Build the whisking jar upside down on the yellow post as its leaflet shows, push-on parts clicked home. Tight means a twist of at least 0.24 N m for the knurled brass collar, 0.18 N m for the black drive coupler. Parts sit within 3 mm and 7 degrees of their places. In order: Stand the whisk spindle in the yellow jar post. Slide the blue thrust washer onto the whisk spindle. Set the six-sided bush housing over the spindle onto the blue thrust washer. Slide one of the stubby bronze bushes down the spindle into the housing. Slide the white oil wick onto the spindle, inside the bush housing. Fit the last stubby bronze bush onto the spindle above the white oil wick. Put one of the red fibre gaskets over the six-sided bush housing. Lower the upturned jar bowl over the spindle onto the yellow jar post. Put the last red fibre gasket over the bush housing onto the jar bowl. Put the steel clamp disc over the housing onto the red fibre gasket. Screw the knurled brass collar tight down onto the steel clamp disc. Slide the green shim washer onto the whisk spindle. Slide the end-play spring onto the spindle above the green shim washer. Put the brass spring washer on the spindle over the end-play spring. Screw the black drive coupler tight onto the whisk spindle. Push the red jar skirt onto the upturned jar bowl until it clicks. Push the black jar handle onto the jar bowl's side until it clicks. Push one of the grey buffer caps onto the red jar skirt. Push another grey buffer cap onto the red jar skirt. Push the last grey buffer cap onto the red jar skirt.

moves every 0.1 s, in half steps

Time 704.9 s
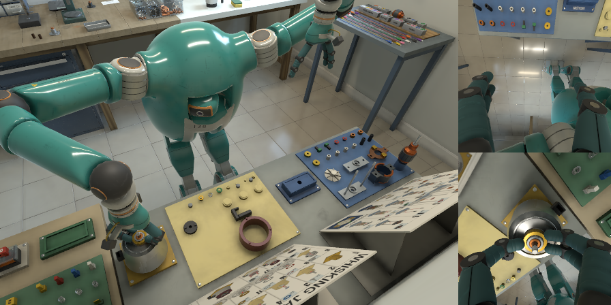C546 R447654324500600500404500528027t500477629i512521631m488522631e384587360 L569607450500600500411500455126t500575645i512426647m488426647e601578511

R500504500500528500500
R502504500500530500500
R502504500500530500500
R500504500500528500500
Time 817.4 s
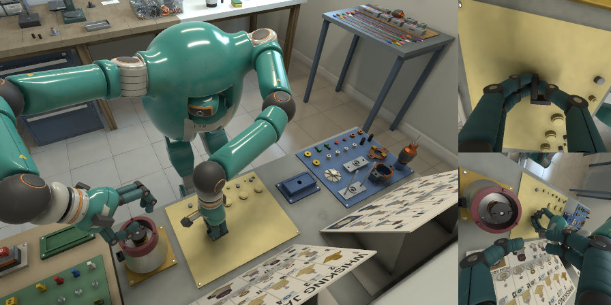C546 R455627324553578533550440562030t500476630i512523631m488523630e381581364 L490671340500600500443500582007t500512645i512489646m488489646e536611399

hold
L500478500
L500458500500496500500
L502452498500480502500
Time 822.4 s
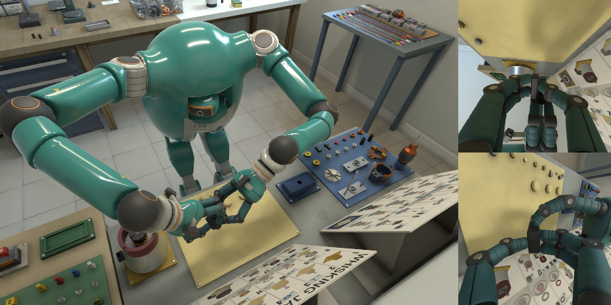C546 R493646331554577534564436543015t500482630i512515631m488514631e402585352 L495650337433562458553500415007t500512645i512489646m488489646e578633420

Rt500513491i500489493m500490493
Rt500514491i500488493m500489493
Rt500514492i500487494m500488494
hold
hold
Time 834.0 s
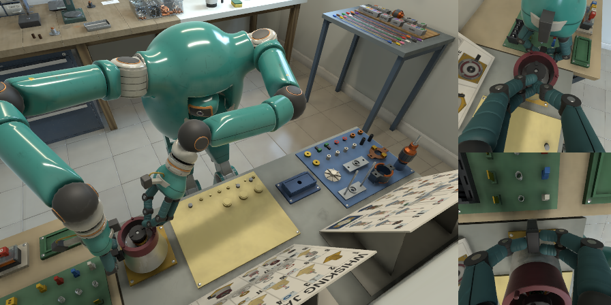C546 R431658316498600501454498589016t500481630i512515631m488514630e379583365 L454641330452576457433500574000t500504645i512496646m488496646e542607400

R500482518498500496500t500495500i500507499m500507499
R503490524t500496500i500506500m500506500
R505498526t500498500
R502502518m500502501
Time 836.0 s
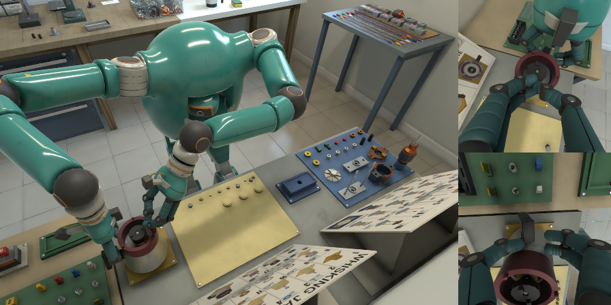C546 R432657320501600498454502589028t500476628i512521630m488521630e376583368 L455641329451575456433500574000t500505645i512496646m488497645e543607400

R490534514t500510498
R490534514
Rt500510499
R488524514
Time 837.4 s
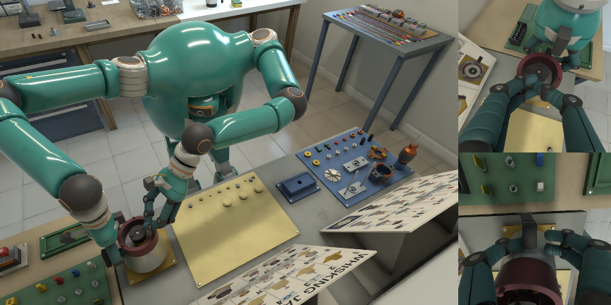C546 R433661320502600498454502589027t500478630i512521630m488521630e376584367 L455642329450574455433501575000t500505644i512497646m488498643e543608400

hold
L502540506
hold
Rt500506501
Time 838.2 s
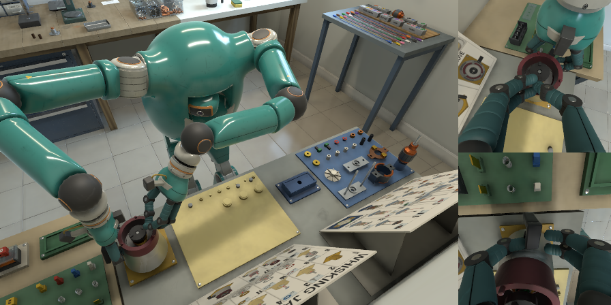C546 R432660321501600500454501589025t500479631i512521630m488521630e376584367 L455642329451575455433501574000t500505644i512497646m488496644e543608400

R492486506t500503500 L494510510
R494482504t500503498 L492502508
R496480502 L492496506
R498486502t500503496 L494496502m500502500
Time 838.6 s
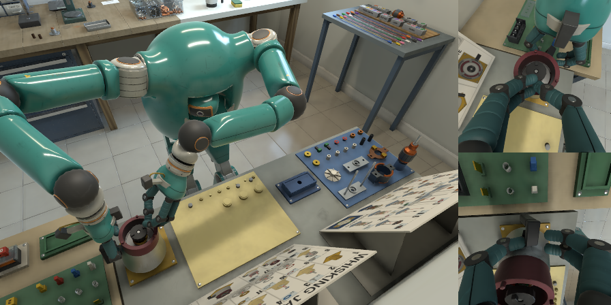C546 R431657322500600501454499589027t500478633i512521630m488521630e375583368 L454641330452576457433500574000t500505645i512497646m488495646e542607400

L498496500m500502500
R500500502t500503496
Lt500498500
Rt500502497
Lt500498499
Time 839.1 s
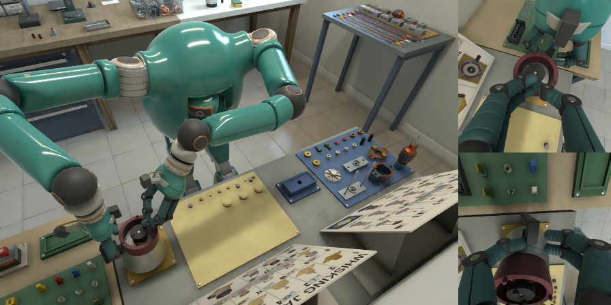C546 R431656322500600501454499589026t500479629i512521630m488521630e375583368 L454641330452576457433500574000t500505645i512496646m488496646e542606399

Rt500501498
hold
Rt500501499 Lm500502499
Rt500500499
hold
R500504498 L500506500
R502510496498500500500t500501500 L502510500
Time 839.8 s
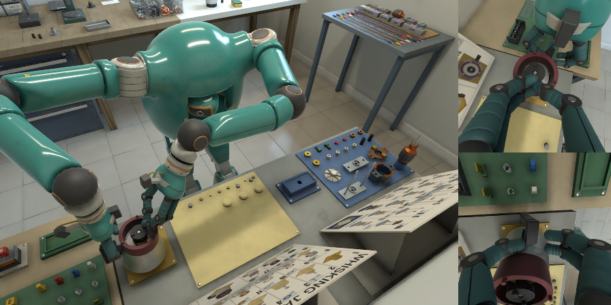C546 R431656322500600501454499589027t500478628i512521630m488521630e375583368 L454641330452576457433500574000t500505645i512496646m488496646e542606399

R502516496 L502514500
R502520498t500500501 L504518500m500501500
R500522500t500499501 L504524498
R500522500 L504528498
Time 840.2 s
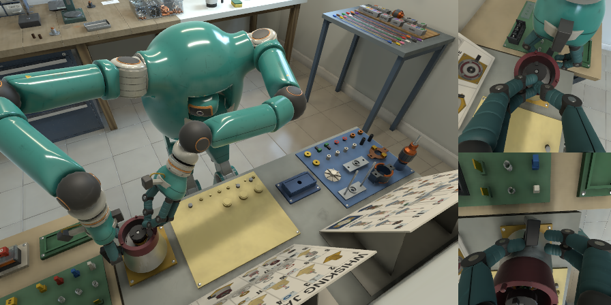C546 R432659321500600500454500589026t500478628i512521630m488521630e376584367 L454642330451575456433500574000t500505645i512497646m488497645e543607400

R498516500t500500501 L504528500
hold
hold
R496496500t500501502 L502518504
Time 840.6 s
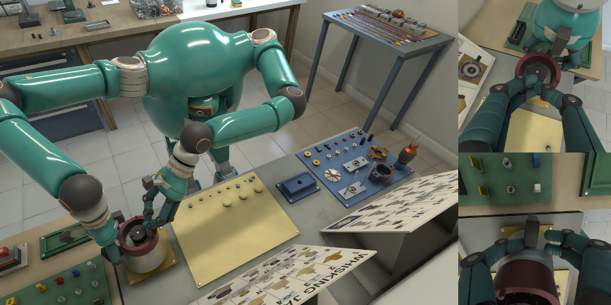C546 R432661321500600500454500589027t500477628i512521630m488521630e376584367 L455642329451575456433500575000t500506645i512497646m488499644e543608400

R496484500 L500510504
R496476500t500501502 L498502504
R498474500 L496494504m500499501
R500482500 L496494502
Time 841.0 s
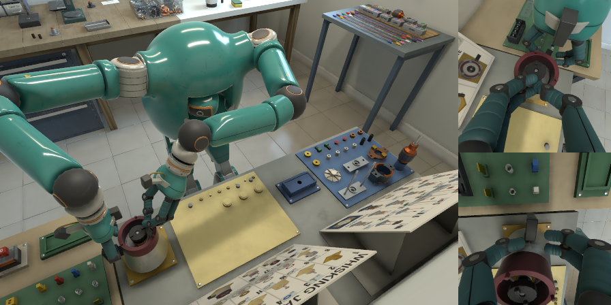C546 R431656321500600500454500589027t500478631i512521630m488521630e376583368 L454641330452576457433500574000t500506645i512497646m488497646e543607400

Rt500500499
hold
R500500500 Lm500501500
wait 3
R500506500 L500506500
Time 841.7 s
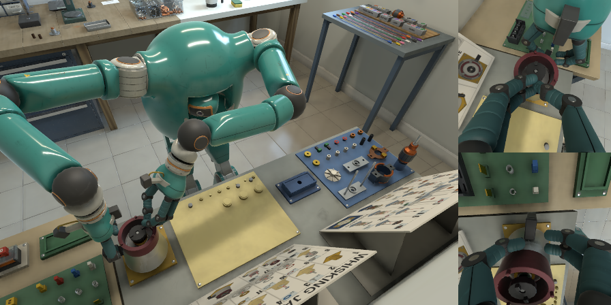C546 R431656321500600500454500589027t500477630i512521630m488521630e375583368 L454641330452576457433500574000t500505645i512497646m488496646e542606399

R500510500 L500510500
R500514500 L502514498
R500516500 L502518498
R500516500 L504524498
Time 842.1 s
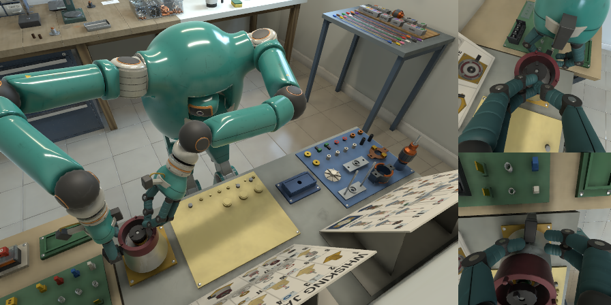C546 R431658321500600500454500589027t500478629i512521630m488521630e376584367 L454641330451576456433500574000t500506645i512497646m488498645e543607400

R500518500 L504528500
R500522500 L504528500
R498524500e504498498
R498522502t500498504
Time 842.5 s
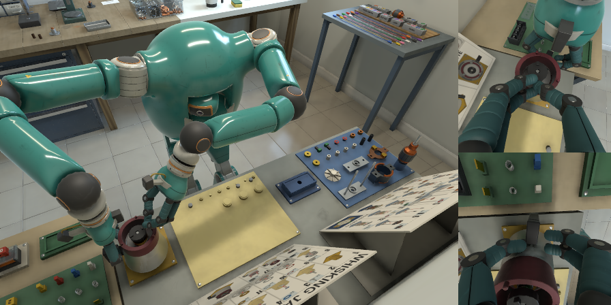C546 R432659321501600499454501589024t500480625i512521630m488521630e376583367 L455642329451575456433500575000t500506645i512497646m488499644e543608400

Rt500497505 L502528502m500498502
Rt500496506
Rt500496507
Rt500495507 Lt500498499
Rt500494508
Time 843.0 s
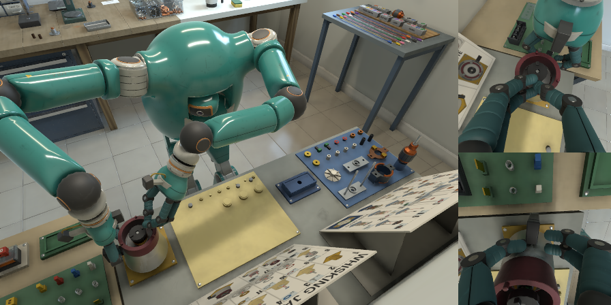C546 R432659321501600499454502589025t500480625i512521630m488521630e376583367 L454642329451575456433500574000t500506645i512497646m488498644e543608400

Rt500494509
Lm500498502
R498510504t500493509 L502520502
R496504504t500492509 L500510502
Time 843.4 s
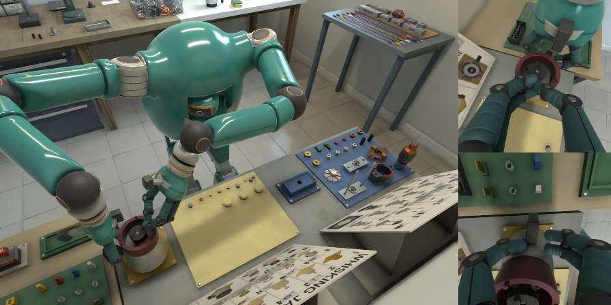C546 R432659321501600499454502589025t500479628i512521630m488521630e376583367 L454642330451575456433500575000t500506645i512497646m488498644e543608400

R498498502t500492509 L498502502
R498492502t500492508 L498496502t500499499
R500496500 L498494502
R500500498t500495503
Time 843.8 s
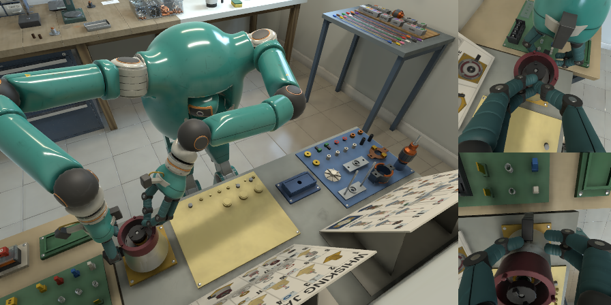C546 R431657321500600500454500589030t500474635i512521630m488521630e376583368 L454641330452576457433500574000t500506644i512497646m488497645e542606399

Rt500497501 Lt500498500
Rt500499499
Rt500504495
Rt500505494
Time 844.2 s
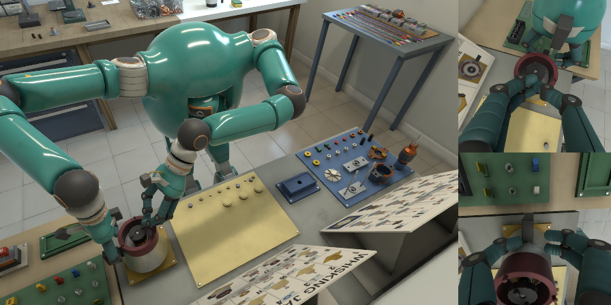C546 R431657321500600500454500589031t500473634i512521630m488521630e376583367 L454640330452576457433500574000t500505645i512497646m488496646e542606399

Rt500503495i500501500m500502500 Lm500501500
R496502488
R493502476
R493512478i500501500
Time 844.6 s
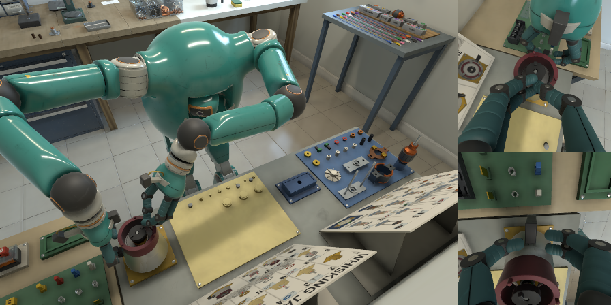C546 R431657319500600500454500589029t500476629i512522631m488523631e377583367 L454640330452576457433500574000t500505645i512497646m488496646e542606399

R496520488
R500520492
R504514492
R504506492
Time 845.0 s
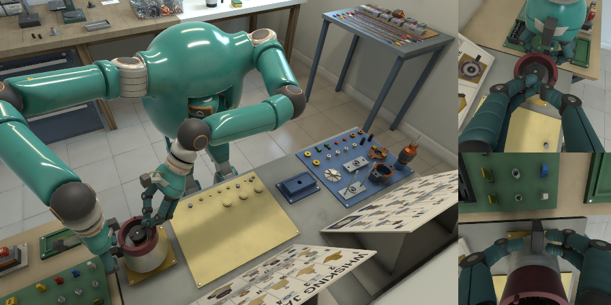C546 R430661316500600500454500589030t500476629i512523631m488523631e378584365 L454640330452576457433500574000t500505645i512497646m488496646e542606399

R504502494
R504500494
R504502494
R502502494
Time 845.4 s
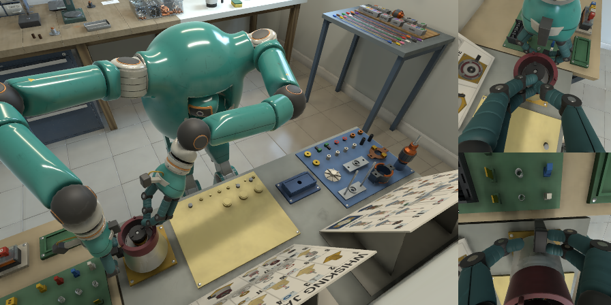C546 R431661315500600500454500589031t500476629i512525631m488524631e379584364 L454640330452576457433500574000t500505645i512497646m488496646e542606399

R504500494i500497499m500499500
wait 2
R502502496i500495499
Rm500497499
Ri500494499
Ri500493499
hold
Ri500493498
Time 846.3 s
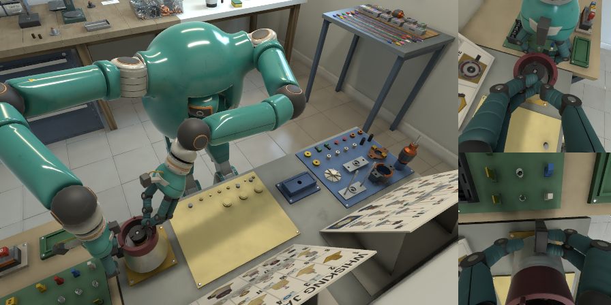C546 R431661315500600500454500589031t500476629i512525631m488524631e379584364 L454640330452576457433500574000t500505645i512497646m488496646e542606399

R504500494i500493498m500497499
R506500492i500492498
R506500490
R506500490m500496499
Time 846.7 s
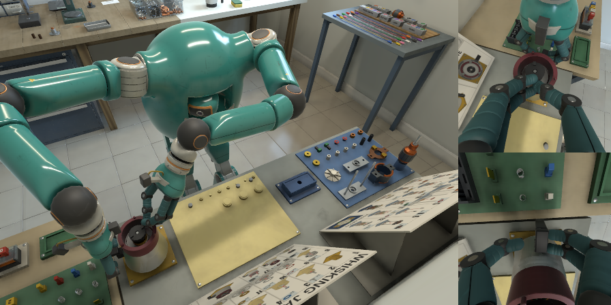C546 R431661315500600501454499589032t500476629i512526632m488524631e380584364 L454640330452576457433500574000t500505645i512497646m488496646e542606399

R506502490i500491497
R508502488
Ri500490497m500495499
R500502498500500500500i500489496
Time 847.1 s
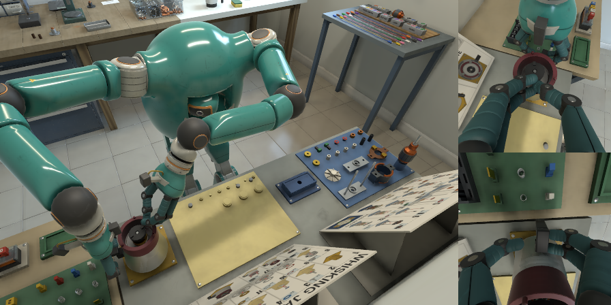C546 R431661315500600501454499589032t500476629i512526632m488525631e380584364 L454640331452576457433500574000t500505645i512497646m488496646e542606399

Ri500488496m500494498
hold
R504500494i500490496
Ri500490496m500496499
Rm500496499
R504500494498498498500
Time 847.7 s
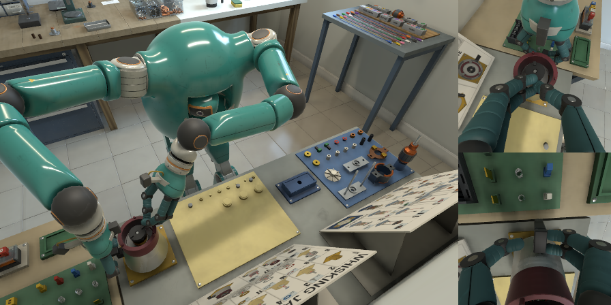C546 R431661315499600501455499589030t500476629i512523631m488522630e380584364 L454640330452576457433500574000t500505645i512497646m488496646e542606399

R506500492
R506500490
R508500488
R508500488
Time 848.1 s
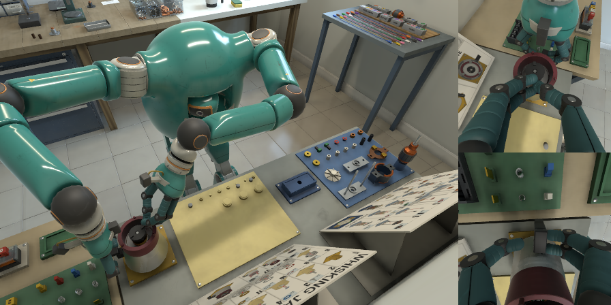C546 R431661315500600500454500589029t500476629i512523630m488522630e379584364 L454640330452576457433500574000t500505645i512497646m488496646e542606399

R508498486m500497499
R508498486
R510500484i500489496m500496499
R510500484i500488496
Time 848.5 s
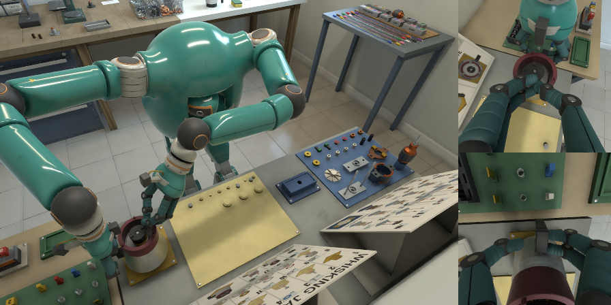C546 R431661315500600501454499589032t500476629i512526631m488524631e380584364 L454640331452576457433500574000t500505645i512497646m488496646e542606399

R510500484i500487496
R510500482
Ri500485495m500493498
R510500484
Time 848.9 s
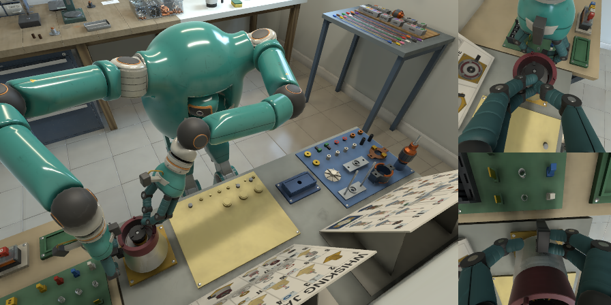C546 R431661314500600501454499589033t500476629i512527631m488526631e380584363 L454640331452576457433500574000t500505645i512497646m488496646e542606399

Ri500483494m500492498
Rm500491498
Ri500482493m500491497
Rm500490497
Ri500481493
Rm500489497
Ri500480492
hold
Ri500480491m500489496
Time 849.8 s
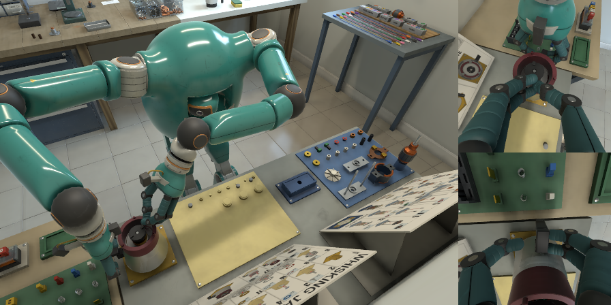C546 R431661314500600501454499589032t500476629i512526631m488525631e380584363 L454640331452576457433500574000t500505645i512497646m488496646e542606399

R508500488i500480491m500489496
R504500494i500479491
R502500498m500490496
R500498502
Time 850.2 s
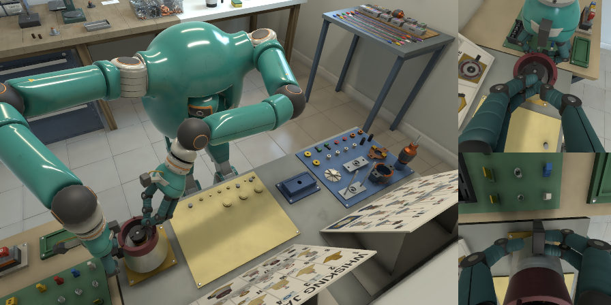C546 R431661316500600500454500589026t500476629i512520629m488519629e379584364 L454640330452576457433500574000t500505645i512497646m488496646e542606399

R500498504m500494498
R498496506i500487493m500497499
R500496504i500490494m500499500
Ri500493496m500505502
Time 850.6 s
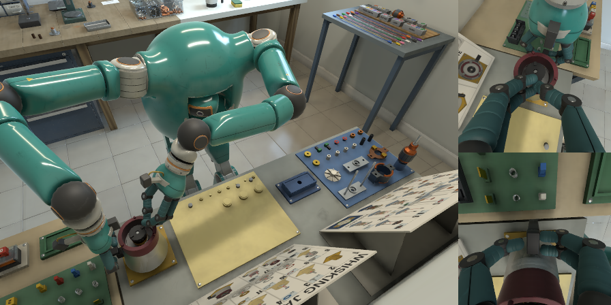C546 R430661318500600500454500589021t500476629i512514628m488515628e377584366 L454640330452576457433500574000t500505645i512497646m488496646e542606399

Ri500496496m500507502
Ri500498497m500507502
Ri500499498
Ri500501499
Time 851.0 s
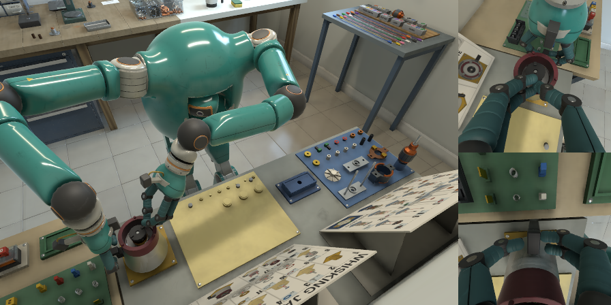C546 R430661317500600500454500589025t500476629i512515627m488522630e377584366 L454641330452576457433500574000t500505645i512497646m488496646e542606399

Ri500501500
Ri500502500
Ri500503501
Ri500503501
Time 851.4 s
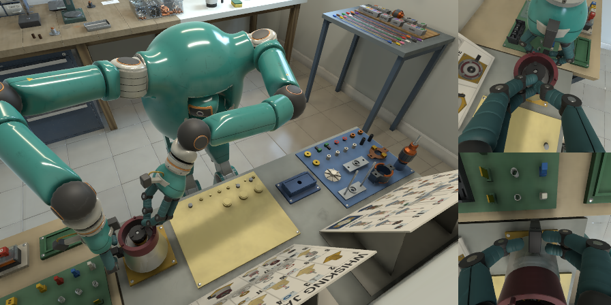C546 R430661317500600500454500589027t500476629i512518628m488523630e377584366 L454641330452576457433500574000t500505645i512497646m488496646e542606399

Ri500504502
Rt500499500i500504502m500501500
R498500500t500491502i500512502m500509501 L508486508
R498496500t500487507i500519512m500518512 L521468519
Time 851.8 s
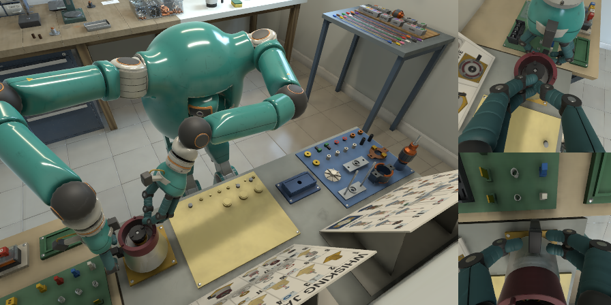C546 R430661317500600500454500589033t500474629i512524630m488524630e377584366 L455640331452576457433500574000t500505645i512497646m488496646e543606400

R500494500t500480515i500520515m500520515 L537456531t500503500i500497500m500497500
R502494500t500476513i500527513m500527513 L553454543t500515501i500484501m500484501
R500496500t500477509i500518506m500518506 L572464556t500526501i500474501m500474501
R500496500i500515502m500514502 L590476570t500526500i500474500m500474500
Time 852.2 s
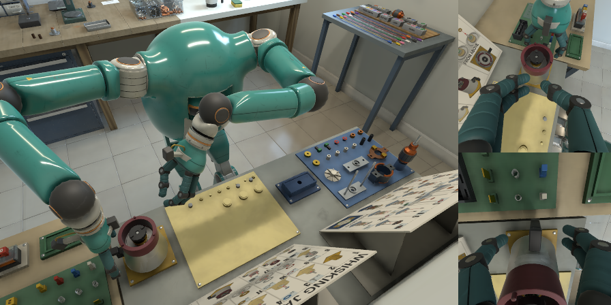C546 R430660317500600500454500589088t500448645i512553646m488553646e377584366 L465630340452576456433500574016t500518646i512484647m488484647e557602403

R500494502 L600484577i500483500m500483500
R502494502t500496500m500504500 L602486579
R500496500 L602488579t500502500
R500496500 L602488577
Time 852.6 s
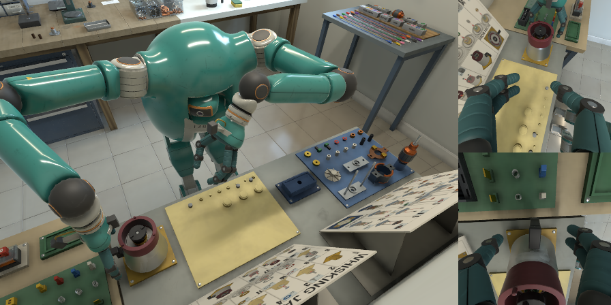C546 R430659317500600500454500589103t500439646i512560646m488560647e377584366 L490627358452576456433500574050t500535645i512468647m488468647e580602415

R500494500 L602486577i500499500m500499500
R500494500 L604486579
R500494500 L604488579
R500496500 L602488577
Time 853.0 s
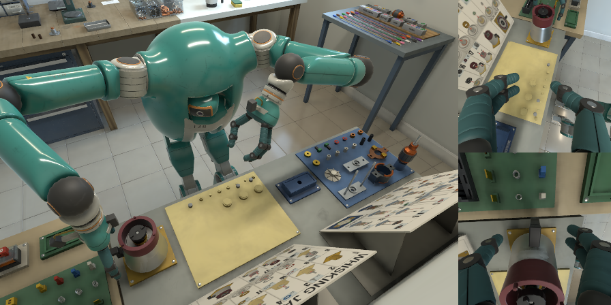C546 R430658317500600500454500589104t500439646i512560646m488560647e377584366 L510624373452576456433500574050t500535646i512467647m488467647e599602436

R500496500 L602486577e564484630
R500494500 L602486577
R500494500 L602486577
R500494500 L602486577
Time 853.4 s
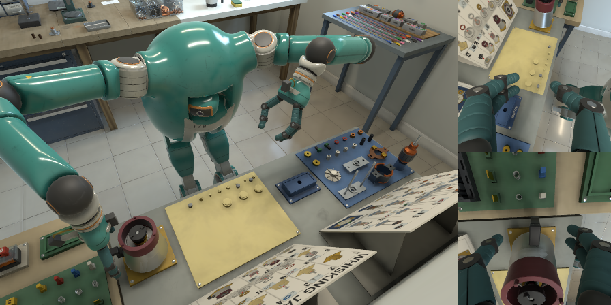C546 R430657317500600500454500589104t500439646i512560646m488560647e377583366 L532621389452576456433500574050t500534646i512467647m488467647e611599465

R500494500 L602486577
R502494500 L598486575
R504496500500502500500 L596486573
R504500500500504500500 L592486570e424386634
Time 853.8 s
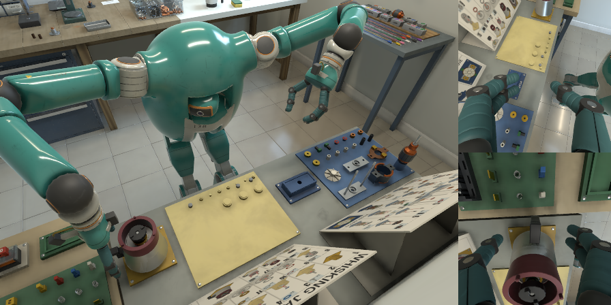C546 R431655317500600500455500589104t500439646i512560646m488560647e377583366 L556618407452576456433500574050t500534646i512467647m488467647e606584501

R506500502500504500500 L578486558e427410594
R508502502500504500500 L557488542
R508500502500506500500 L535496525
R508500500500506500500 L514498510
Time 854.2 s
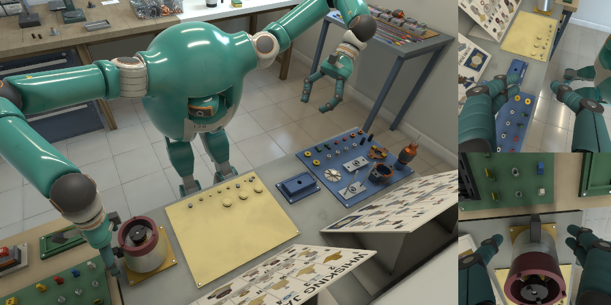C546 R432655318500600500458500591104t500439646i512560646m488560647e377583366 L567616415452576456433500574050t500534646i512467647m488467647e595571515

R508500502500504500500
R508500502500504500500
R512500504500504500500
R520500507
